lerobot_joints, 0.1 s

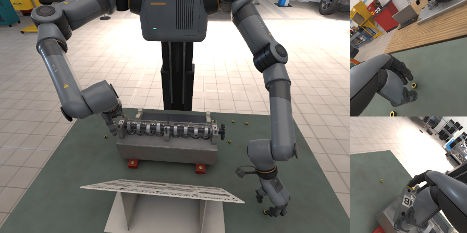R joints 69 50 -83 75 -82 104 18, 475 -196 229, 2 0 -100, -94 -35 -2, 53, tips 17 0 124, 28 94 125, 6 45 63, -14 43 56. L joints 38 41 -45 47 -154 46 -114, 654 375 38, 0 0 -100, -77 -64 0, 25, tips 17 -26 124, 25 -68 125, 6 -68 125, -13 -40 67. Torso joints 831. Base. Camera 912 87 704, -72 -8 -69, -9 100 -2
{"right_j1.pos": 69.0, "right_j2.pos": 50.2, "right_j3.pos": -82.9, "right_j4.pos": 75.4, "right_j5.pos": -81.6, "right_j6.pos": 104.2, "right_j7.pos": 18.2, "right_grip.pos": 55, "right_thumb_x.pos": 17.2, "right_thumb_y.pos": 0.1, "right_thumb_z.pos": 123.8, "right_index_x.pos": 27.9, "right_index_y.pos": 94.3, "right_index_z.pos": 125.1, "right_middle_x.pos": 5.6, "right_middle_y.pos": 44.7, "right_middle_z.pos": 63.2, "right_ring_x.pos": -13.6, "right_ring_y.pos": 42.8, "right_ring_z.pos": 56.4, "left_j1.pos": 38.4, "left_j2.pos": 40.8, "left_j3.pos": -44.8, "left_j4.pos": 46.9, "left_j5.pos": -153.8, "left_j6.pos": 46.1, "left_j7.pos": -114.4, "left_grip.pos": 26, "left_thumb_x.pos": 17.0, "left_thumb_y.pos": -26.4, "left_thumb_z.pos": 123.8, "left_index_x.pos": 25.4, "left_index_y.pos": -67.7, "left_index_z.pos": 124.6, "left_middle_x.pos": 5.6, "left_middle_y.pos": -67.8, "left_middle_z.pos": 125.0, "left_ring_x.pos": -13.1, "left_ring_y.pos": -40.2, "left_ring_z.pos": 66.5, "t1.pos": 830.7, "forward.pos": 0.0, "left.pos": 0.0, "turn_left.pos": 0.0}

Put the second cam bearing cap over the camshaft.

{"right_j1.pos": 68.8, "right_j2.pos": 45.1, "right_j3.pos": -81.4, "right_j4.pos": 75.9, "right_j5.pos": -76.6, "right_j6.pos": 102.7, "right_j7.pos": 31.1, "right_grip.pos": 39, "right_thumb_x.pos": 19.2, "right_thumb_y.pos": 19.6, "right_thumb_z.pos": 124.3, "right_index_x.pos": 25.9, "right_index_y.pos": 74.8, "right_index_z.pos": 125.6, "right_middle_x.pos": 5.6, "right_middle_y.pos": 44.7, "right_middle_z.pos": 63.6, "right_ring_x.pos": -13.4, "right_ring_y.pos": 42.1, "right_ring_z.pos": 57.1, "left_j1.pos": 38.3, "left_j2.pos": 41.0, "left_j3.pos": -44.8, "left_j4.pos": 47.3, "left_j5.pos": -153.8, "left_j6.pos": 46.3, "left_j7.pos": -114.3, "left_grip.pos": 26, "left_thumb_x.pos": 17.1, "left_thumb_y.pos": -26.0, "left_thumb_z.pos": 123.8, "left_index_x.pos": 25.3, "left_index_y.pos": -67.9, "left_index_z.pos": 125.0, "left_middle_x.pos": 5.6, "left_middle_y.pos": -68.0, "left_middle_z.pos": 125.1, "left_ring_x.pos": -13.1, "left_ring_y.pos": -40.2, "left_ring_z.pos": 66.7, "t1.pos": 829.6, "forward.pos": 0.0, "left.pos": 0.0, "turn_left.pos": 0.0}
